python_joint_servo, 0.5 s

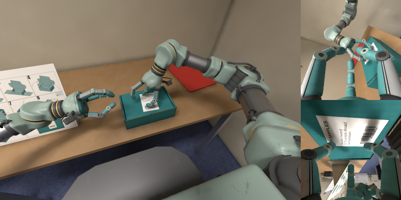R joints 75 41 -69 104 -113 94 62, 496 -107 912, 0 47 -88, -86 45 23, 71, tips 0 -48 148, 37 20 147, -35 21 146. L joints 66 51 -80 112 -20 36 125, 438 23 1010, -1 -100 2, -78 -1 -63, 32, tips 0 24 147, 20 -12 146, -21 -12 147. Torso joints 304. Base. Head -17 47. Camera 102 -23 1338, 64 -20 -74, -30 -95 0
right.servo_j([1.315, 0.720, -1.208, 1.809, -1.973, 1.647, 1.077])
right.gripper.move(0.071)
right.move_thumb(0.000, -0.048, 0.148)
right.move_index(0.037, 0.020, 0.147)
right.move_middle(-0.035, 0.021, 0.146)
left.servo_j([1.146, 0.898, -1.390, 1.958, -0.346, 0.626, 2.173])
left.gripper.move(0.032)
left.move_thumb(0.000, 0.024, 0.147)
left.move_index(0.020, -0.012, 0.146)
left.move_middle(-0.021, -0.012, 0.147)
torso.move(0.304)
base.move(0.000, 0.000, 0.000)
head.move(-0.305, 0.827)

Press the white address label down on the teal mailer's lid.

right.servo_j([1.279, 0.712, -1.199, 1.834, -2.018, 1.605, 1.183])
right.gripper.move(0.066)
right.move_thumb(0.000, -0.042, 0.146)
right.move_index(0.036, 0.021, 0.146)
left.servo_j([1.145, 0.897, -1.390, 1.954, -0.347, 0.629, 2.172])
left.gripper.move(0.031)
left.move_index(0.021, -0.012, 0.146)
left.move_middle(-0.021, -0.012, 0.146)
